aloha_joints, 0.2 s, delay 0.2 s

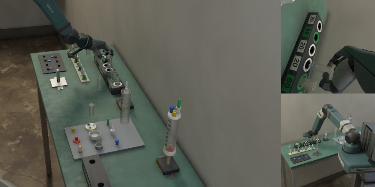R joints 61 62 89 -30 -61, 380 -636 92, -20 -73 -65, 96 -29 3, 8, tips 18 30 107, 18 62 108, 6 44 65. Torso joints 771. Base. Camera -1209 -820 980, 83 2 -56, 6 -100 6
[1.073, 1.073, 1.548, -0.526, -1.065, 0.08, 0.018, 0.030, 0.107, 0.018, 0.062, 0.108, 0.006, 0.044, 0.065, 0.771, 0.000, 0.000, 0.000]

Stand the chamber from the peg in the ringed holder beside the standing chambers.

[1.071, 1.117, 1.523, -0.547, -1.086, 0.04, 0.018, 0.032, 0.106, 0.019, 0.057, 0.106, 0.006, 0.044, 0.065, 0.771, 0.000, 0.000, 0.000]
